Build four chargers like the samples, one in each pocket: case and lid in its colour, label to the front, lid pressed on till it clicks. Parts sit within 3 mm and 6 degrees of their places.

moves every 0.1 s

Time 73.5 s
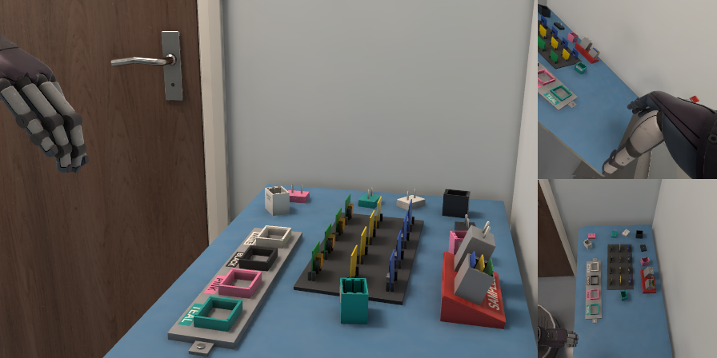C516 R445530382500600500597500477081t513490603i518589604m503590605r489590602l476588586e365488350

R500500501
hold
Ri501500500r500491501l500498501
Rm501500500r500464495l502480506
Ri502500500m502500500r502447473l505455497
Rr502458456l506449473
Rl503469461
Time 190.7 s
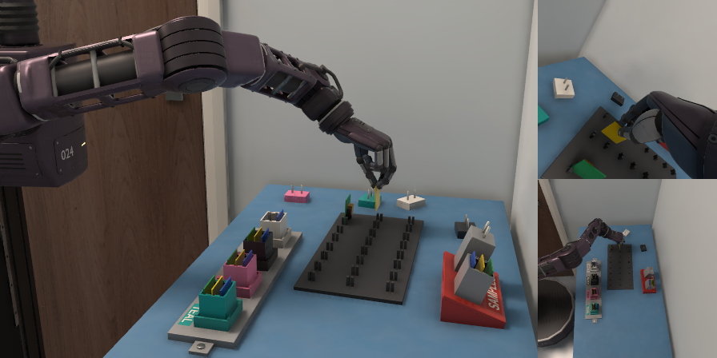C516 R543574500514599495594486468000t512536604i520544605m504544604r492534553l482533548e473517460

R457470483500499499500t507539471l501500498e484463465
R449477480500499499500i494478487m499480487r500500498l501500498e481467462
R444482479499498499500r500500498e477465465
R443487479499498499500i494477487r500500498l500500498e473463471
R442492478499498499500e471461479
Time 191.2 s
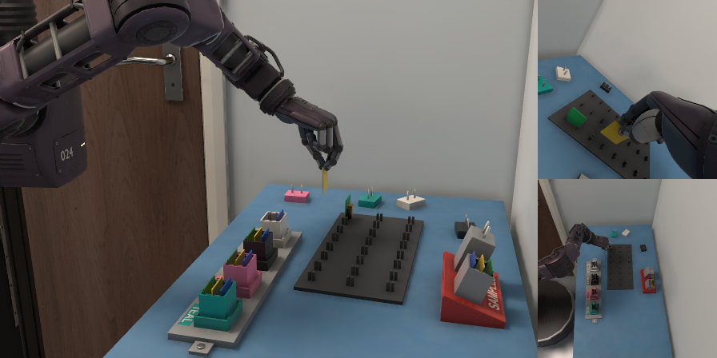C516 R521564491517598495594482471000t513537604i520544605m505544605r492534551l483533546e463499443

R443498478499499499500i494478487r500500498l500500498e473471480
R451506482e481482485
R463515486500499500500e489489494
R480516493r500501498l500501499e497494501
R491513498
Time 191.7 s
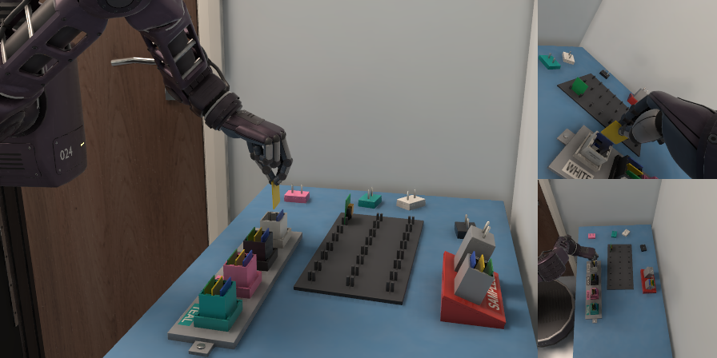C516 R500568483519598495594480473000t513537604i520544605m505544605r492534548l482533544e455490438

hold
hold
R500500501
Rt507538472m498480486r499501499l500501499
hold
hold
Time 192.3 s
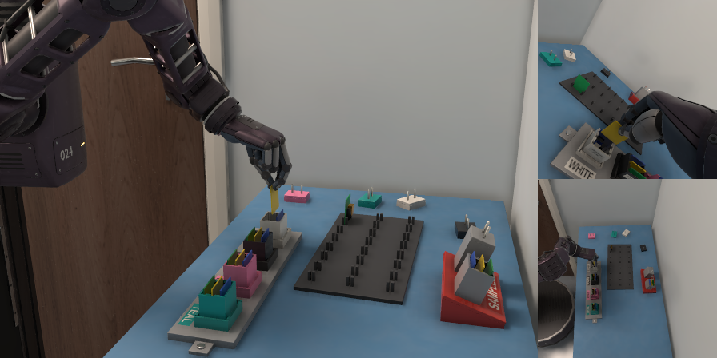C516 R500569483519598495594481472000t513537604i520544605m505544605r491535547l482535543e456491438

R499503501500500502500
R499507501500500503500
R499511501500500503500
R499512501
R499515501
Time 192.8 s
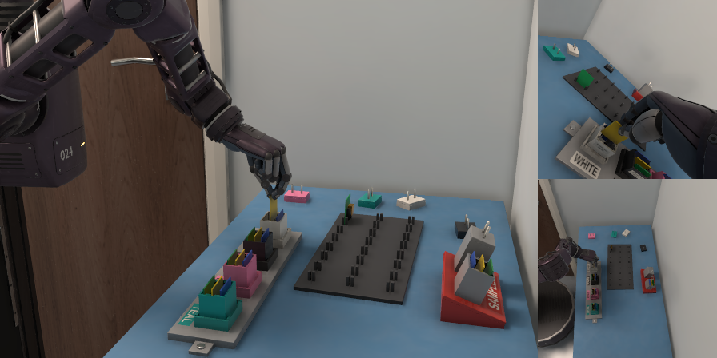C516 R500573483515599495595484472000t513537604i520544605m505544605r491535547l482535542e457493438

R499516501
R500517501
R500515501e507509505
R499509501
R499503501
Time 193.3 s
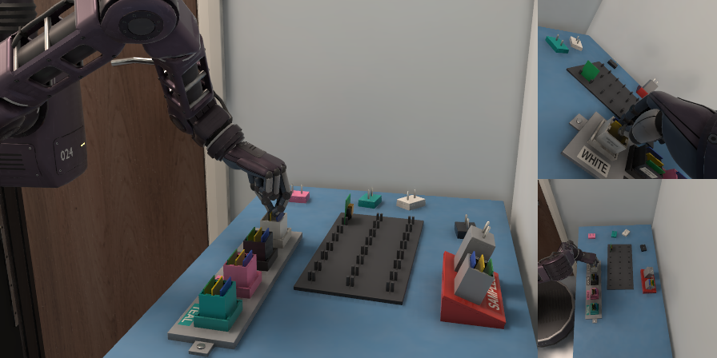C516 R500580483515599495595484472000t513537604i520544605m505544605r491535547l482535542e461498440

hold
hold
Rt502521489i497488494m499489494
R500498501t499500500i500499500m500499500
Rt500498500i500502500m501502500
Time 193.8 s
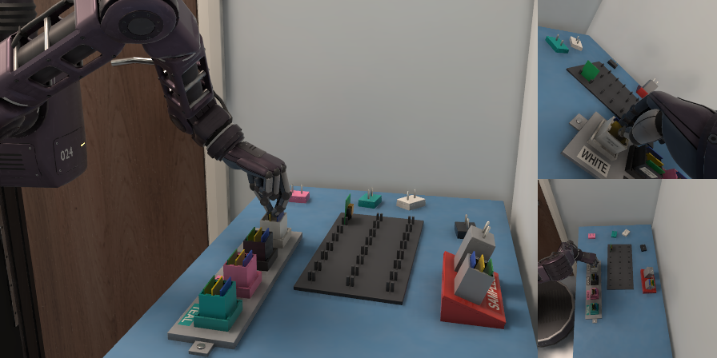C516 R500580483515599495595484472000t512534604i519545606m504545605r491535547l482535542e461498439

R499497501t501497500i500504500m501504500
R499496501
R499494501m500502500
R500491501t500498500r500499502l500499502
R501487502t500494500i501504500m501504500r500499505
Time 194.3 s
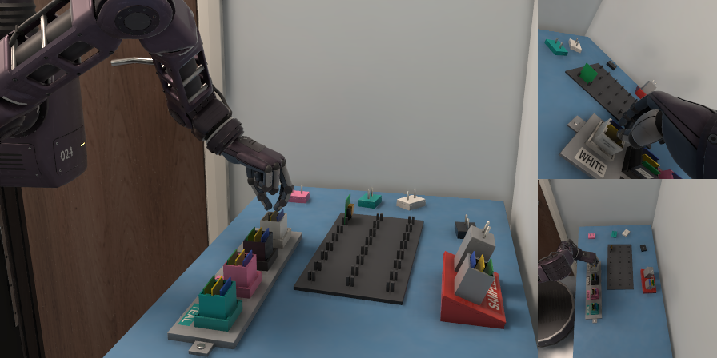C516 R500578483515599495595484472005t513532604i519549605m505549605r491535548l482534543e460497439

R511481508500501500500r500499504l501499505
R522478516l501499503
R534482525500502500500r500500502e506495524
R540490529l500500501e512503531
R544499532500502500500r500500502l500500501e519517529
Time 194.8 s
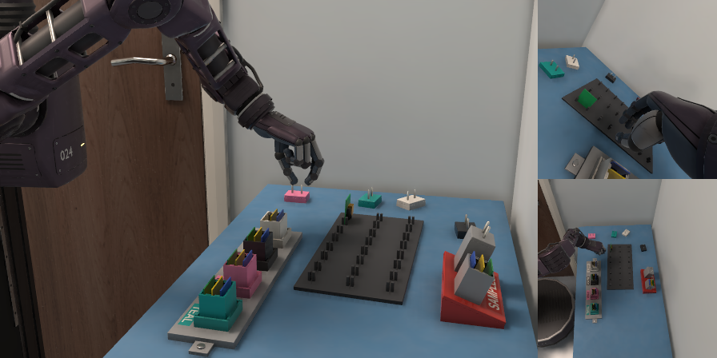C516 R514570492514599495594485470013t513527604i520552605m506552605r491534552l482533547e461494447

R544504531l500500501e522528526
R543511530501502501500r500500502l500500501
R539516527l500500501
R528519520500501500500r500500502l500500501
R517519512l501500501
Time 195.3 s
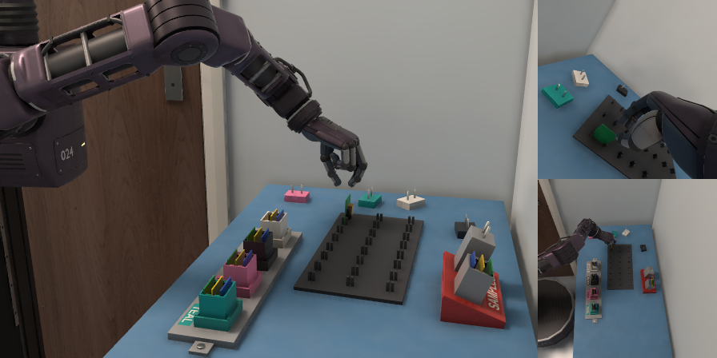C516 R531576504512599495594487468013t513527604i520552605m506552605r491534555l482533549e470508461

R507513505
hold
Rl500500501
hold
hold
R499508501
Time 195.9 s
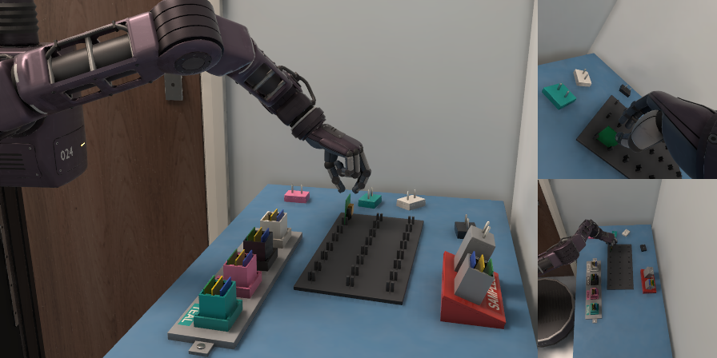C516 R533579506513599495594486468013t513527604i520552605m506552605r491534556l482533550e471511463

R499515501t500503501i500494500m500495501e504515497
R499513501e504516496
Rt500504500i500494500m500495500
R499500500t500506500i500494500m500493500
R499497501i500495500m500494500
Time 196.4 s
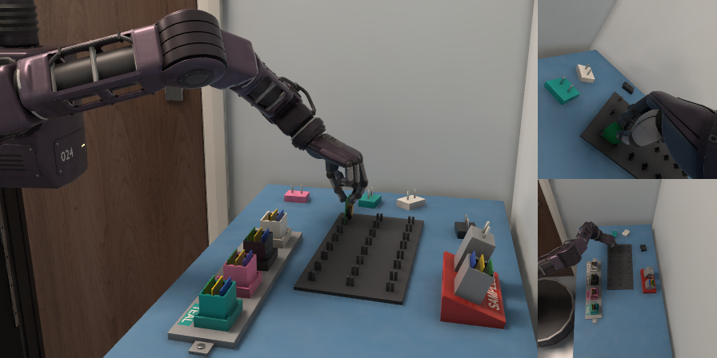C516 R533583506513599495594486468002t513531605i520546606m506546606r491534556l482533550e473516462

R500487501t500505500m500496499
R498475500t501509497i498494498m499495497
R488467494500500499500t503526487i496487494m498488492r500500498l500500498
R477466487t506538474i494479489m498481487
R467470480500499499500t507540470i493478487m497479485r500500497l501500498e484468471
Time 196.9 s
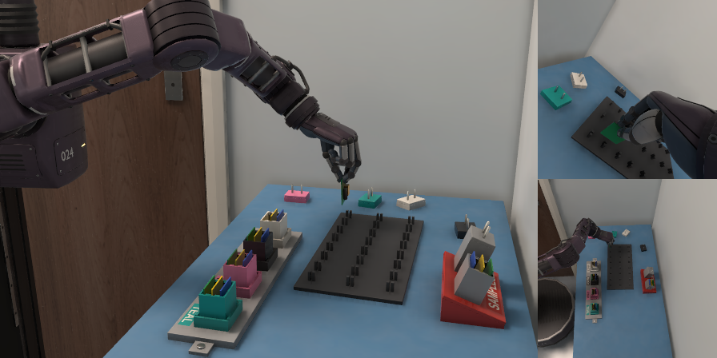C516 R530572503514599495594485468000t513534604i521542606m506543605r491534554l482533549e470508457

R461476476500498499500t507540471i492478487l501501498e481470468
R456482474499498498500i493477487m497478485r500500498e477468470
R454487473r500500498l500500498e472463478
R454492473499499499500r500500498l500500498e470463482
R454497473499499499500e474474480
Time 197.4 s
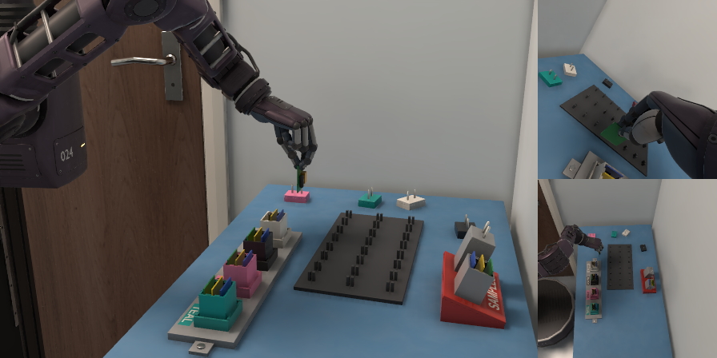C516 R509564491518598495594482471000t512535604i520542606m506543605r492534551l482534546e458491444

R462507478r500500498l500500498e485490481
R473515484499499500500
R486516492
R495512498r500501498l500501499
R499507501
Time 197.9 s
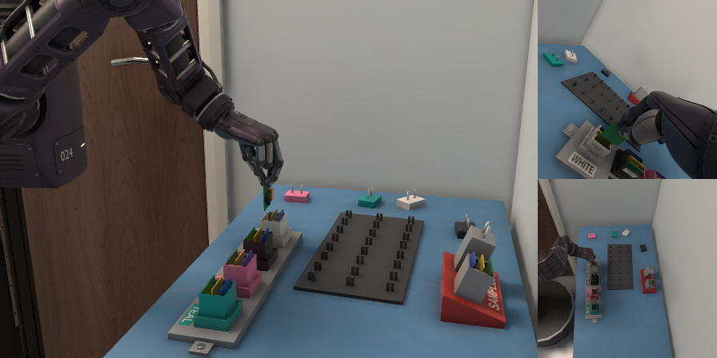C516 R498569483519598495594481472000t512535604i520542606m506543605r492534549l482534544e455490438

R499503501
hold
hold
hold
R500501501501501500500
R500503501502502500500
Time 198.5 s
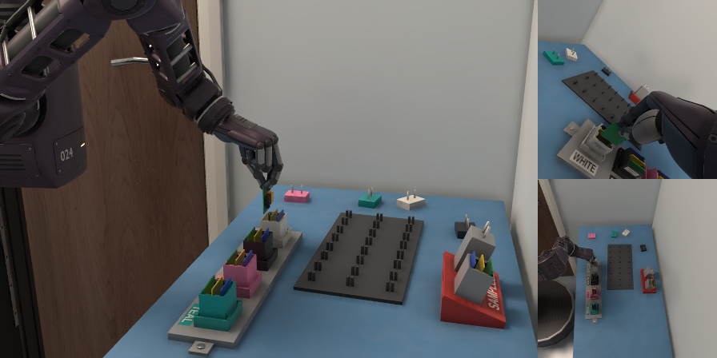C516 R497570483518598495594481472000t512535604i520542606m506543605r492535548l482535543e455491438

R500504501502502500500
R500505501502502500500
R500507501
R499511501
R499514501
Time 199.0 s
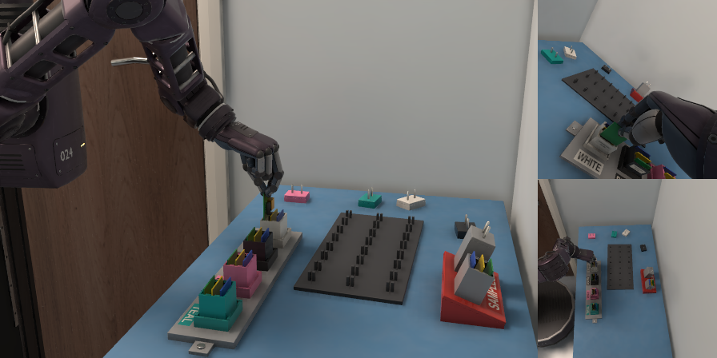C516 R498573483518598497593482469000t512535604i520542606m506543605r492535548l482535543e457494438

R499517501
R500517501e509510505
R500515501e508509505
R500509501e504504503
R499504501e502503501
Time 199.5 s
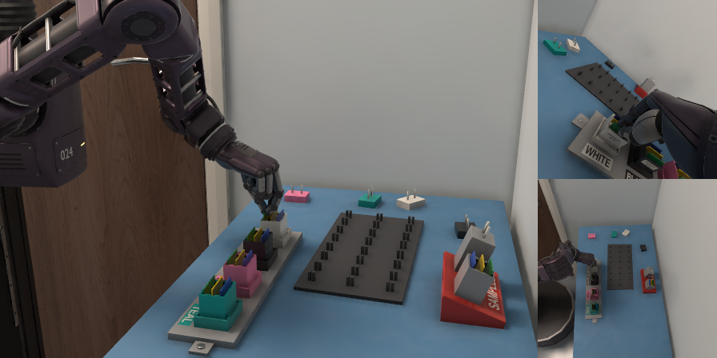C516 R498580483518598497593482469000t512535604i520542606m506543605r492535548l482535543e461498440

hold
hold
hold
Rt503523489i496488495m498488493
R500498501t500499500i500499500m500499500
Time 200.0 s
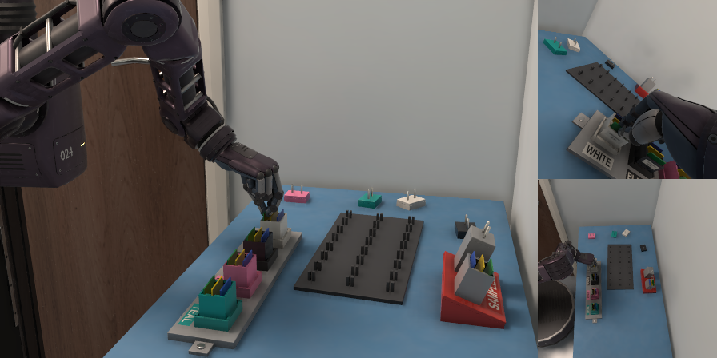C516 R498581483518598497593482469000t512534604i516543606m506543606r492535548l482535543e461499440

R500497501t500498500i501502500m500502500
R499497501t500497500i503504501m500504500
R499496501t500496499i502510501m500507499r500500502l500500501
R499494501t500496500i501509499m499505500r500499503l500499503
R500491501t500498500i501507499m499503500
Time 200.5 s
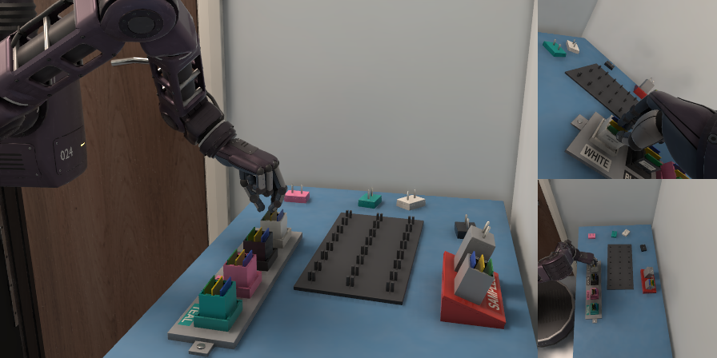C516 R498579483518598497593482469008t512528604i520549606m506549605r492534550l482534545e461498440

R499490501t500501500i500502498r500499505l501498503
R499492501i500500499r500500504l501499503
Rt500501500i500499500l501499502
Rr500500502
Rl500500501
Rr500500501
B502499505
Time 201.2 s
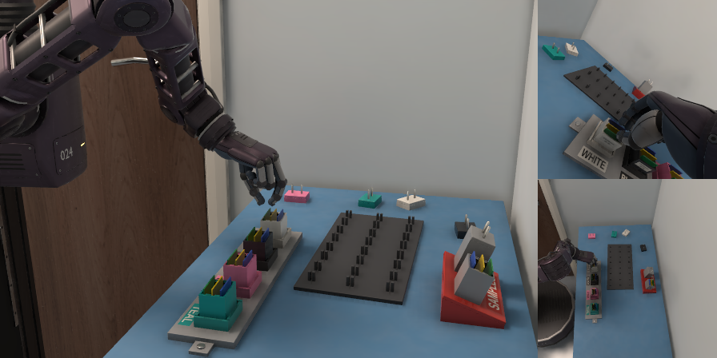C516 R498576483518598497593482469008t512529604i520550605m505550605r492533555l482532549e459496439

Rl500500501 B509496518
B519493537
B528491553
B532489561
R502501501 B532489559
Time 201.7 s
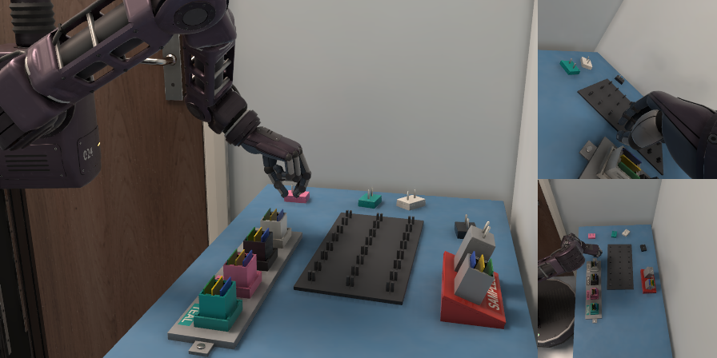C516 R510576494518598500597482482008t512529604i520550605m505550605r492534555l482532550e478496445

B527491551
B518494535
B508497517
hold
hold
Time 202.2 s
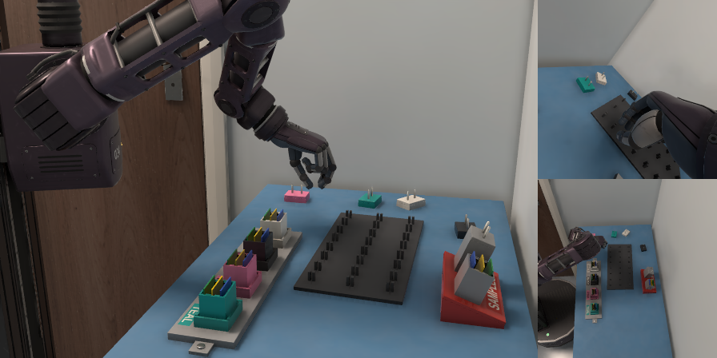C516 R519576504518598501598482493008t512529604i520550605m505550605r492534555l482532550e492496452

hold
hold
hold
hold
hold
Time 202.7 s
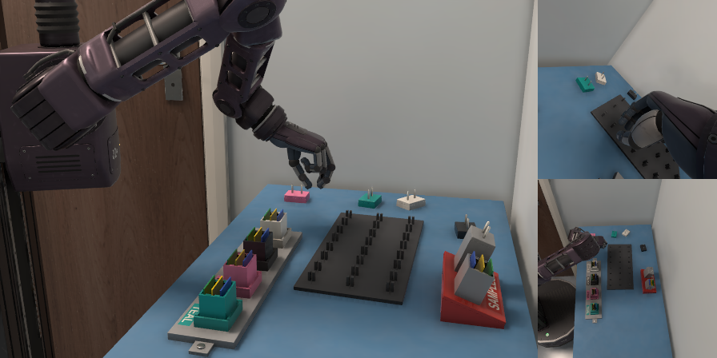C516 R518576504518598502598482493008t512529604i520550605m505550605r492534555l482532550e492496452

R513499507500495501500t500487500i500512500m500512500
R528499515499489503500t500475500i500524500m500524500
R541500521499484504500i500523500m500522500
R546500524499482505500e509520493
R549500525499480505500e513528494
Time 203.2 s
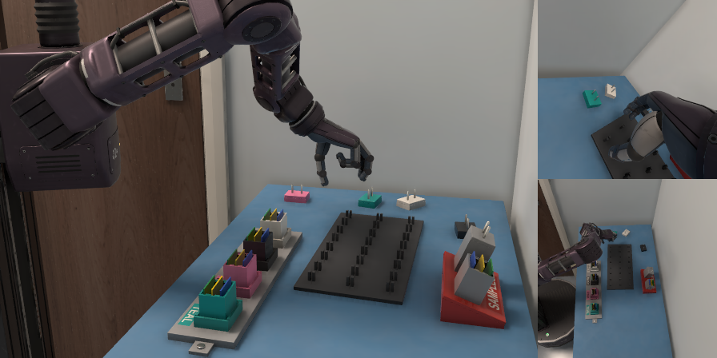C516 R534576512511599503598488514056t512505604i520574605m505574605r492534555l482532550e494500450

R550501524499480505500i500501500e513527503
R550504524498480504500m500501500
R550505526498480504500
R549507527498480503500
R547510526498481503500e513546531
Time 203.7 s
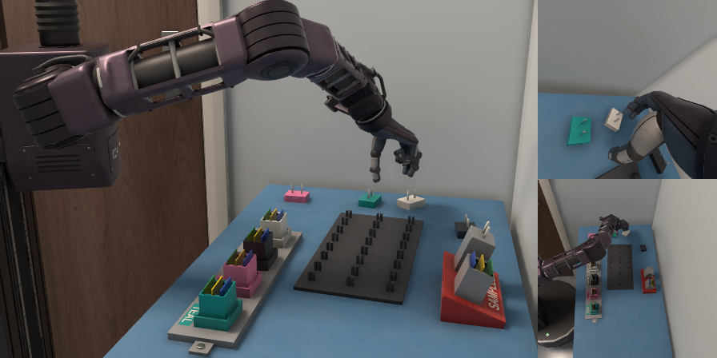C516 R558579524502600501589497546058t512504604i520575605m505575605r492534555l482532550e500513458

R536515520498486502500
R523517512499491502500
R510511507500495500500
hold
hold
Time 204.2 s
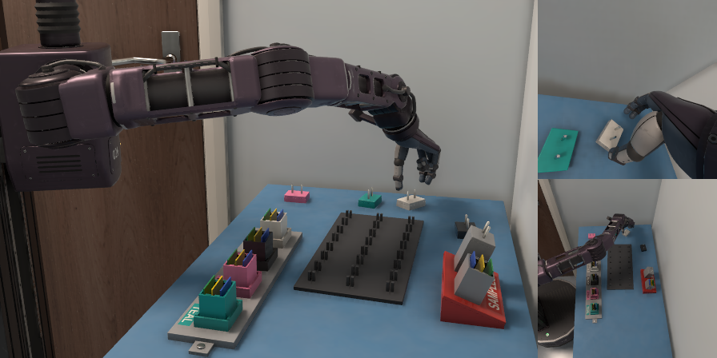C516 R567584528500600500583500556058t512504604i520575605m505575605r492534555l482532550e503527467

hold
R500509500
R499518501
R499524501
R499520501
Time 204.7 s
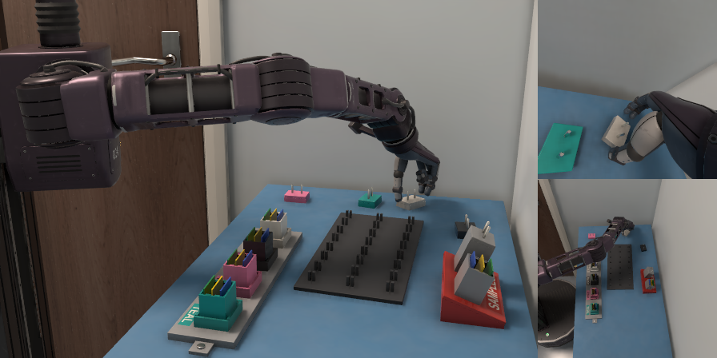C516 R567591528500600500583500556058t512504604i520575605m505575605r492534555l482532550e503531468

R499512500
R499504500
hold
Rt500506500i500495500m500495500
hold
Rt500506500i500495500m500495500
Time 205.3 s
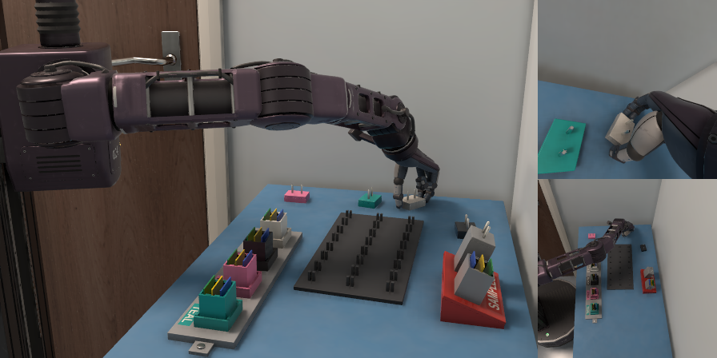C516 R567593528500600500583500556050t512508604i520571605m505571605r492534555l482532550e503533468

Rt500505500i500495500m500495500
Rt500504500i500495500m500495500
Rt500504500i500495500m500495500
Rt500499500i500495500m500495500
Rt501508500i500497500m500497499
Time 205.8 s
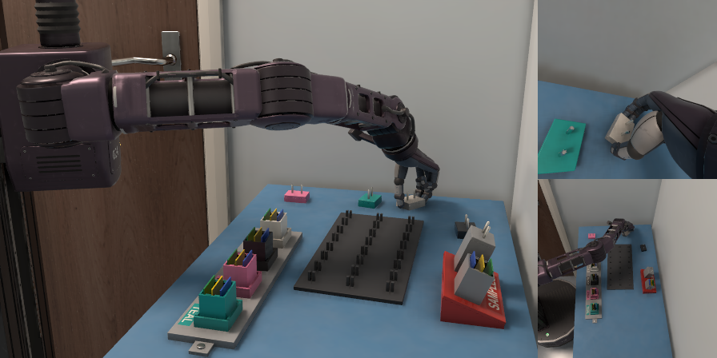C516 R567593528500600500583500556042t512510604i520565606m505565606r492534555l482532550e503533468

Rt501518497i499494499m500494498r500500498l501501498
Rt502526495i499491498m500491497
R499498501t502523495i499490498r500500497l501500498
R499490501t502523495i499487498m499488497l500500498
R497480499r500500498l500500498
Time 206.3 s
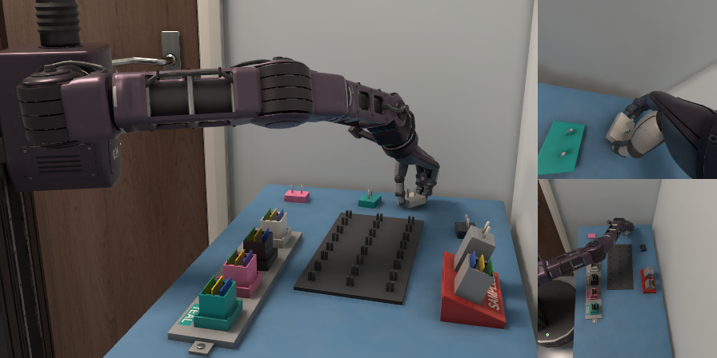C516 R567591528500600500583500556039t513514604i520565605m505565605r492534552l482533547e503532468

R486473492500496500500r500500498l500500498e499475480
R474471483500492500500
R463474475500489500500t502524494i499488498r500500498l500500498
R457478471500488500500
R454483469499487500500r500500498l500501498
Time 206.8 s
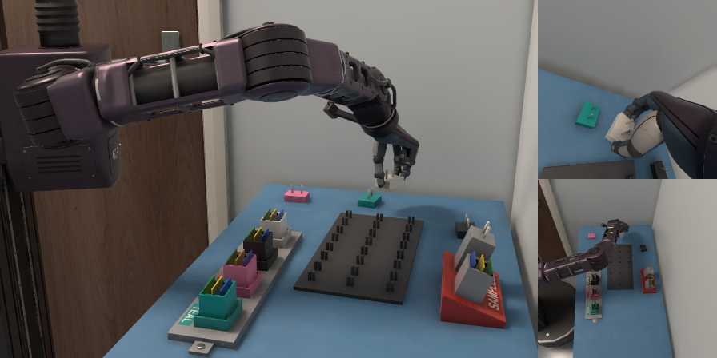C516 R552579518501600501573499568039t513514604i520565605m505565605r492533550l482533544e500519450

R453485469499486500500e483482450
R452487469500486501500e481487452
R452489469500486501500r500501499l500501499e478491453
R452490469500486501500
R452491469500486501500
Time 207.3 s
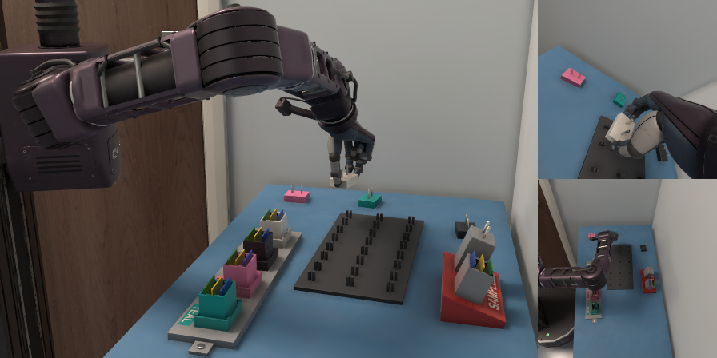C516 R529573502501600501556499583039t513514604i520565606m505565605r492534548l482535543e491513426

R452493469500486501500
R452495469499485501500t501523494r499501499
R452497469499485501500e468508461
R453500469500486501500e466510464
R460506474500488501500e470512470
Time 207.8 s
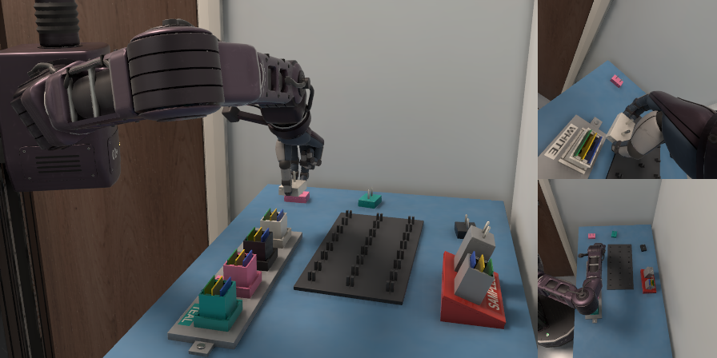C516 R507572487501600501535499594039t512514604i520565606m505565605r491535547l482535543e475517406

R469512481500491500500
R482514489499495501500
R493512496499498501500
R499506500
hold
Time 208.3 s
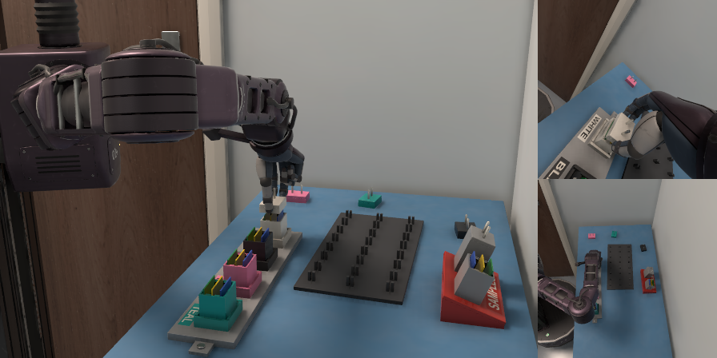C516 R500577483500600500528500596039t512514604i520565606m505565605r491535547l482535543e470521400

hold
R500502501500499501500
R501504502500498502500
R501508502
R500510501500499500500
R499508501
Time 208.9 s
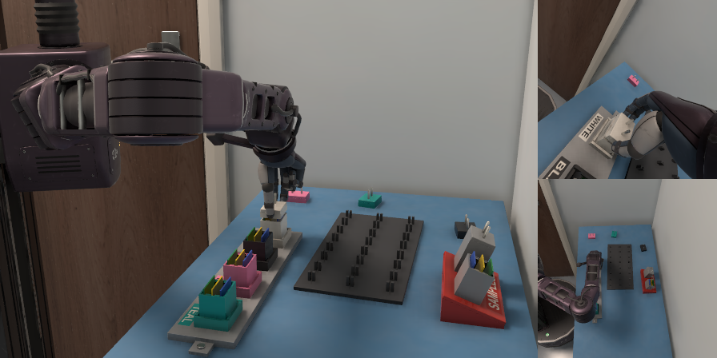C516 R501579483498600500527500596039t512514604i520565606m505565605r491535547l482535543e471522401

R499504501
hold
hold
R499506500t503535488i498482495m500483494r500501500
R500510500t505544481i498476493m500478492
R500512500t506545480m500478492
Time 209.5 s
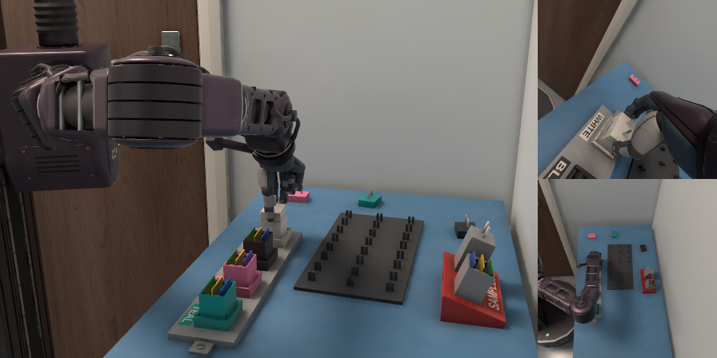C516 R501581483500600501526499596038t512514604i520564605m505564605r491536547l482535543e471523401

R500515500m499478492
hold
R499512500
R499503500
R500494500
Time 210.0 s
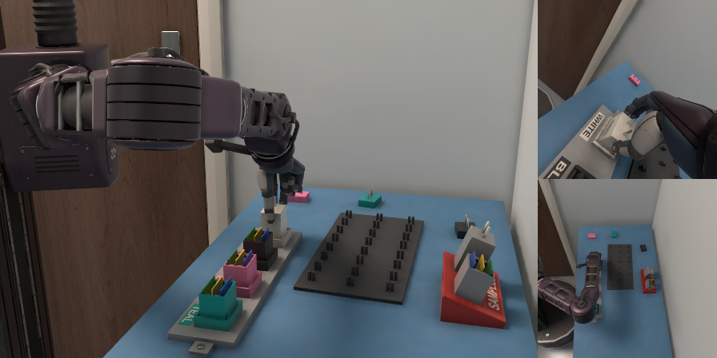C516 R501581483500600501526499596037t511514604i520563605m505564604r491536547l482535543e471523400

R500493500
hold
hold
hold
hold
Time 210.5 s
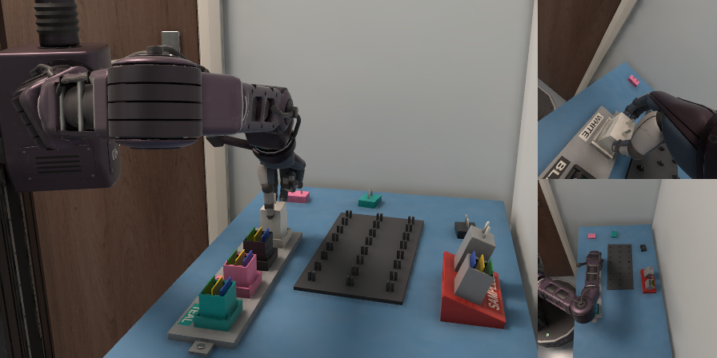C516 R501580483499600500526500596038t512514604i520564605m505564605r491536547l482535543e471523400

hold
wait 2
R499502501
R499504501t504536488i498482496m500483495
Rt501513498i499494499m500494499
Rt500499500i500501500m500501500
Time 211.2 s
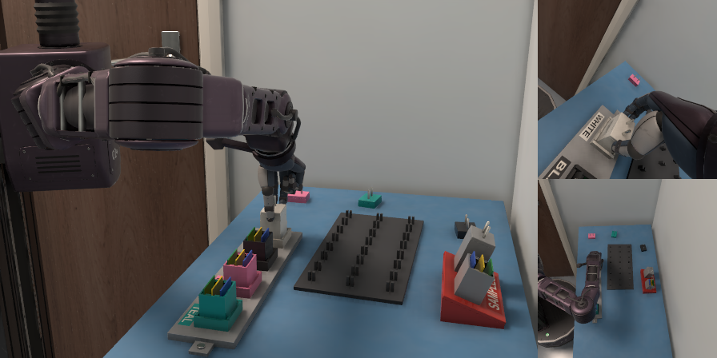C516 R501581483499600500526500596039t512513604i520565605m505565605r491536547l482535543e471523400

Rt500497500i500503500m499503500
Rt500496500i500505500m500505500
Rt501490499i500510500m500510500r500500501l500500502
R500500501t501493500i500506500m500507500r500498505l500499503
Rt501497500i500502500m500502500r500499504l501498505
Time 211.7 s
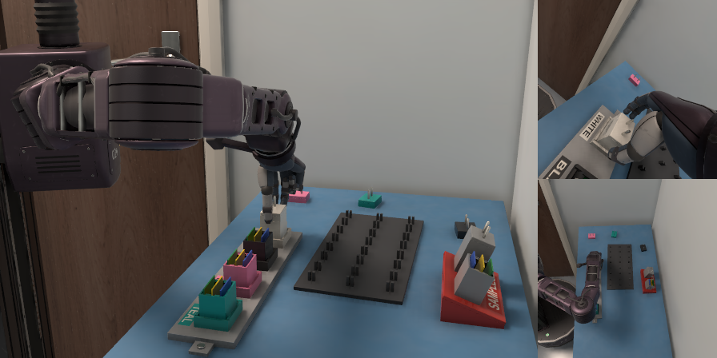C516 R501581483499600500526500596058t513504604i520574605m505574605r491534550l482534545e471523400

R500498501t500502500m500498500l500499503
R499488501r500500502e497493499
R501478502t500499500i500502500m500502500l500500501e497488500
R509471511500501500500i500502500m500502500r500500502
R520472522500503500500r500500502l501500501
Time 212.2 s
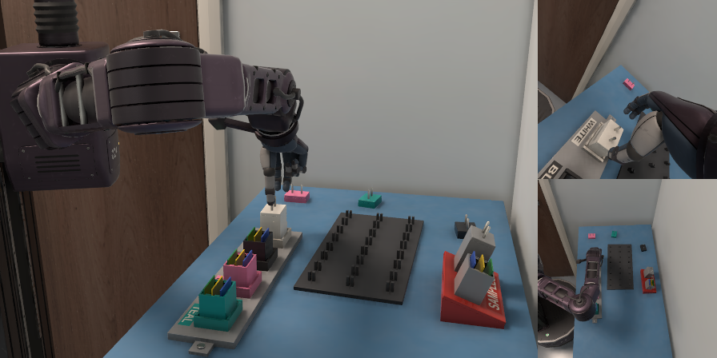C516 R502573484499600500527500596057t513504604i520574605m505574605r491534553l482533548e471519402

R531481533500504500500l500500501
R538491540500505500500l500500501
R541500544500506499500r500500501l500500501e536490545
R541505544500506499500e533493547
R541509543500506499500l501500501e530498547
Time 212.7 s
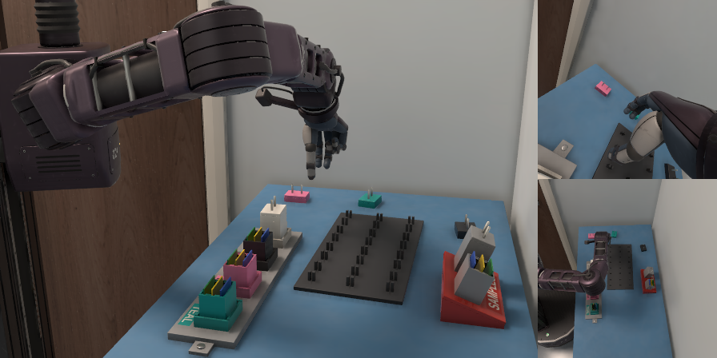C516 R522570505498600500535501594058t513504604i520575605m505574605r491534555l482533549e487513421

R541511543500505499500e528504549
R541514543500505498500
R539516542500506498500
R538520541500506498500r500499500
R536523538500505499500
